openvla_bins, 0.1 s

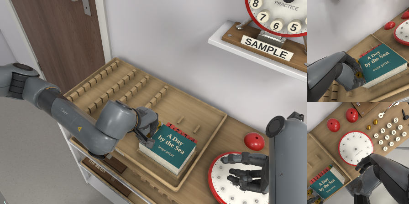R 198 168 602, -79 8 60, 46 73 51, 45, tips 17 16 123, 26 78 125, 6 78 124, -13 40 66. L -21 103 739, -2 66 75, -51 64 -58, 18, tips 17 -29 123, 25 -63 124, 6 -64 124, -13 -40 64. Base. Camera 727, 2 -66 -75

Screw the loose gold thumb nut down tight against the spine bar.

128 128 128 128 128 128 120 128 128 128 128 128 128 128 128 128 128 128 128 128 128 129 128 140 142 10 128 127 128 128 128 128 128 129 128 128 128 127 128 128 128
